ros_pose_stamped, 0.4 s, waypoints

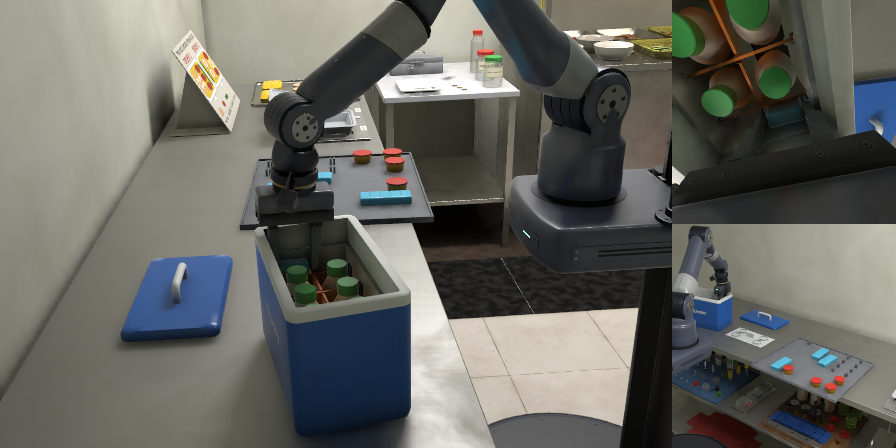R 574 204 136, 6 -3 -100, 98 18 5, 50. Base. Camera 542 1224 629, -3 -92 -39, -100 5 -4
pose: {position: {x: 0.5736, y: 0.2044, z: 0.1358}, orientation: {x: 0.639, y: 0.769, z: 0.009, w: 0.031}}
gripper: {position: 0.0495}
base: {forward: 0.0000, left: 0.0000, turn_left: 0.000}

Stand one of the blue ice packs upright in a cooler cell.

pose: {position: {x: 0.5734, y: 0.2044, z: 0.1655}, orientation: {x: 0.639, y: 0.769, z: 0.005, w: 0.029}}
gripper: {position: 0.0497}
base: {forward: 0.0000, left: -0.0001, turn_left: 0.000}
